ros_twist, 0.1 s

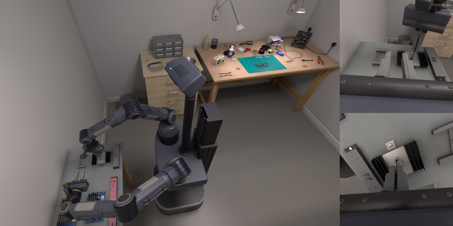R 554 -35 87, 0 0 -100, 95 -32 0, 2. L 624 94 144, 1 -97 -25, -100 -1 0, 20. Base. Camera 179 595 1150, -11 -65 -75, -98 18 0

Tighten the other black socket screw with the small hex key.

right_twist: {linear: {x: 0.004, y: 0.005, z: 0.029}, angular: {x: -0.03, y: -0.01, z: 0.06}}
right_gripper: {position: 0.000}
left_twist: {linear: {x: 0.001, y: 0.003, z: -0.001}, angular: {x: 0.00, y: 0.00, z: 0.00}}
left_gripper: {position: 0.020}
cmd_vel: {linear: {x: 0.000, y: 0.000}, angular: {z: 0.00}}
